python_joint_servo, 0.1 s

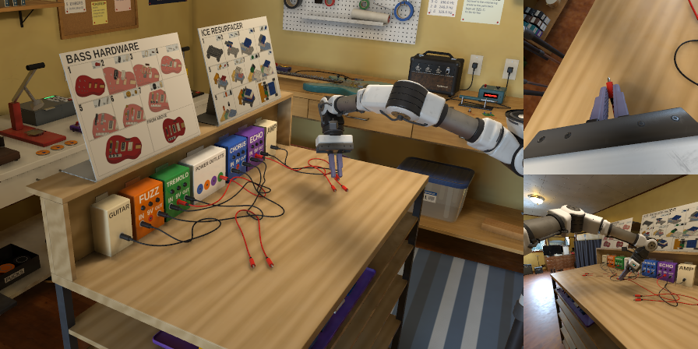R joints -33 115 116 84 70 106 -166, 742 70 949, -35 49 -79, 81 58 0, 10. Torso joints 621. Base. Camera 210 1549 1600, 44 -81 -39, -87 -49 3
arm.servo_j([-0.576, 1.999, 2.023, 1.463, 1.222, 1.846, -2.891])
arm.gripper.move(0.010)
torso.move(0.621)
base.move(0.000, 0.000, 0.000)

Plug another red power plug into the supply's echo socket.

arm.servo_j([-0.576, 1.996, 2.025, 1.458, 1.224, 1.845, -2.887])
arm.gripper.move(0.000)
base.move(0.007, 0.007, 0.000)
